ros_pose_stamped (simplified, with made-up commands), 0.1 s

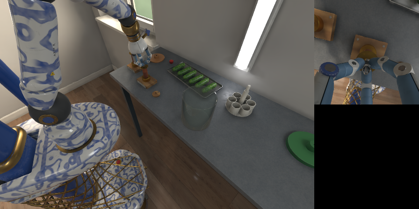R 441 257 138, 16 16 -97, 8 -99 -15, 7, tips 0 -12 146, 11 6 145, -9 5 145. Base. Camera 293 -421 572, 18 64 -75, 93 -37 -9
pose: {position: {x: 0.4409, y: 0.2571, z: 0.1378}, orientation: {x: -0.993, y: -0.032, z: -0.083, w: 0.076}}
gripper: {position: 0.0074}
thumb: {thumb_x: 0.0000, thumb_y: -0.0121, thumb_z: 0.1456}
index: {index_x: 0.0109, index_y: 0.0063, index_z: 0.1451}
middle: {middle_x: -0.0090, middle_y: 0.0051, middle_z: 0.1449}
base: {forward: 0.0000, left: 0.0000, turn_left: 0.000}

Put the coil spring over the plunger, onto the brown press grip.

pose: {position: {x: 0.4409, y: 0.2571, z: 0.1375}, orientation: {x: -0.993, y: -0.032, z: -0.083, w: 0.076}}
gripper: {position: 0.0088}
thumb: {thumb_x: 0.0000, thumb_y: -0.0134, thumb_z: 0.1457}
index: {index_x: 0.0121, index_y: 0.0068, index_z: 0.1453}
middle: {middle_x: -0.0102, middle_y: 0.0058, middle_z: 0.1452}
base: {forward: -0.0001, left: 0.0000, turn_left: 0.000}
